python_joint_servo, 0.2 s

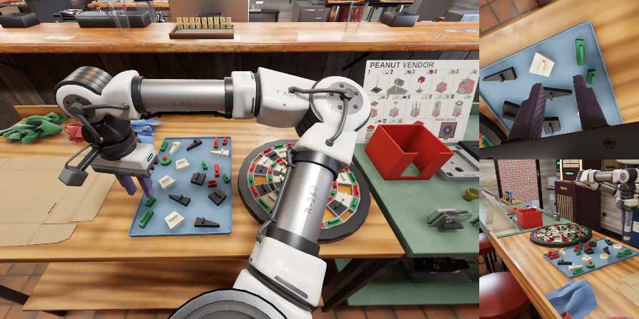R joints 41 111 -72 124 -62 93 -76, 563 165 159, -1 0 -100, 29 96 0, 31. Torso joints 590. Base. Camera 251 -12 526, 71 -10 -69, -14 -99 0
arm.servo_j([0.712, 1.936, -1.254, 2.158, -1.087, 1.615, -1.332])
arm.gripper.move(0.031)
torso.move(0.590)
base.move(0.000, 0.000, 0.000)

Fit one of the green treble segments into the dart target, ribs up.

arm.servo_j([0.638, 1.899, -1.414, 2.089, -1.204, 1.538, -1.263])
arm.gripper.move(0.018)
